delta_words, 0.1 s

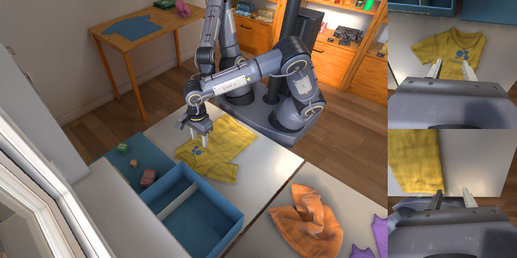R 41 708 858, 10 99 -10, -69 14 71, 50. L -17 687 593, 4 100 -5, -69 6 73, 50. Base. Camera 814, -4 72 69, 100 6 0

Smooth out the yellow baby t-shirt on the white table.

R left 14 up 5 near 3 tipaway 2 tipleft 2 L right 39 up 4 near 19 tipaway 2 tipleft 2 B500500500
